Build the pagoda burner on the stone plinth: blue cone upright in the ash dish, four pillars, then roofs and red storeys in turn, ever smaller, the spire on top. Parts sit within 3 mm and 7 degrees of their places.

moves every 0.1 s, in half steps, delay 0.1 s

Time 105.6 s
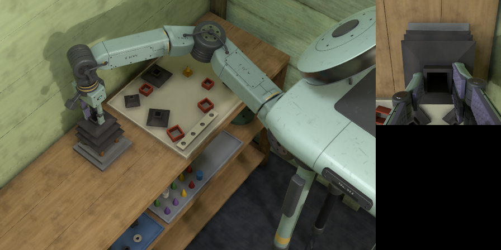C554 R427829499500600501423500564033e512780527

R500500500500500500512
hold
hold
hold
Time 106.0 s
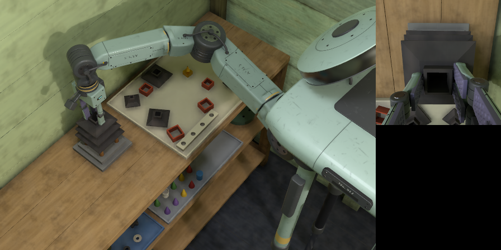C554 R427829499500600501423500564044e512780527

hold
R500490500
R503478500
R517468504500502500500
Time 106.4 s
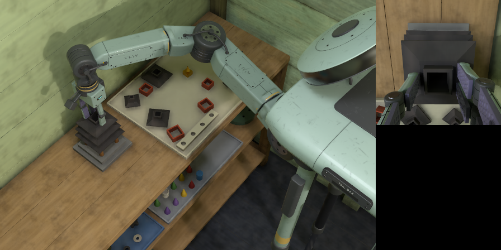C554 R427828499500600501423500564045e512779527

R535468507500506500500
R564476511500510500500
R588490514499514498512
R602500518499518498500
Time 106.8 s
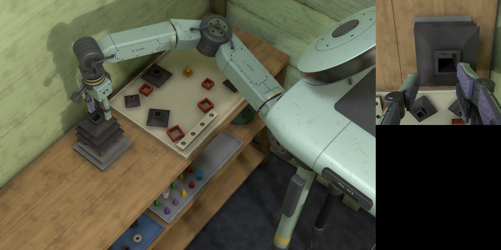C554 R437823500500600501426499568045e523775534

R605506518499518498500
R601524517499518498500
R595544516499516498500
R587562516499514498500
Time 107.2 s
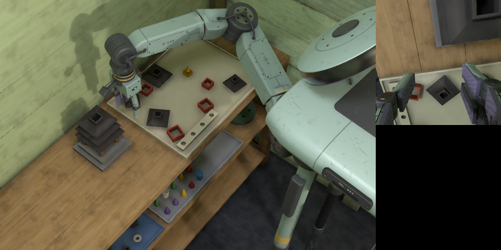C554 R458826504500600501436499577057e541776544

R580572514499514498500e575536533
R576576512499514498500e567540527
R574578513499514498500
R567572511500512500500
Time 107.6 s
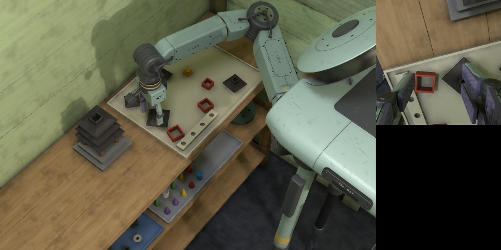C554 R475841507500600500444500583057e557783549

R557564509500510500500
R542550506
R528540505499502498500
R517528504
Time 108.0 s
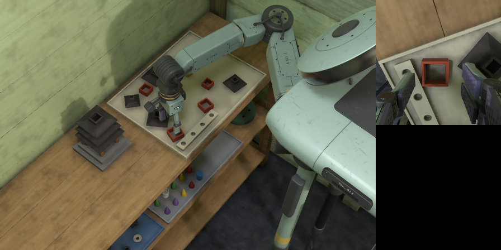C554 R485853509499600500449499586057e566788551

R508520501
R503508500
hold
R500500500
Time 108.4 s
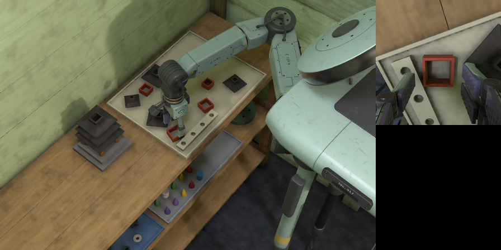C554 R487856509500600500449500586057e567789552

hold
hold
R500508500
R500516500
R500524500
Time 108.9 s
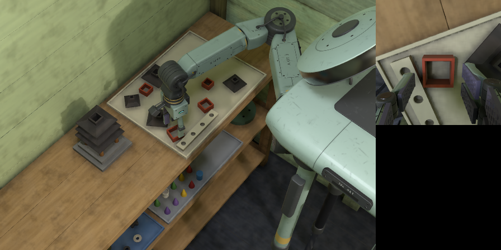C554 R487858509500600500449500586057e567790552

R500526500
R500522500
R500516500
hold
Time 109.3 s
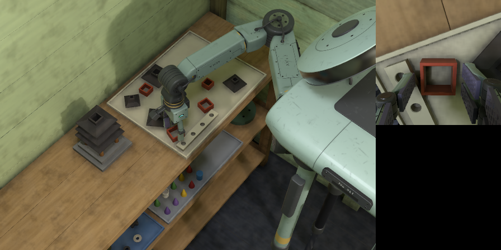C554 R487863509500600500449500586057e566792552

hold
R500500500500500500460
R500500500500500500460
R500500500500500500460
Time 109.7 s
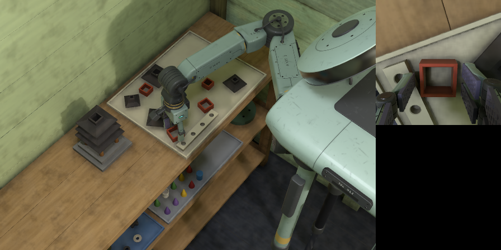C554 R487863509500600500449500586053e566792552

R500500500500500500460
R500500500500500500460
R500500500500500500490
R500498500500500500490
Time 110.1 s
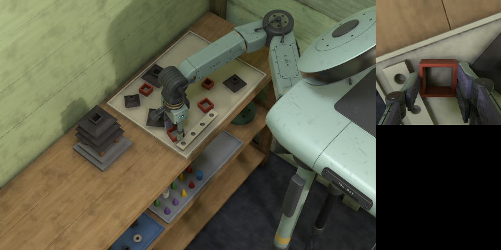C554 R487863509500600500449500586043e566792552

R500488500500500500490
R499476498
R492454499
R482434497500498500500
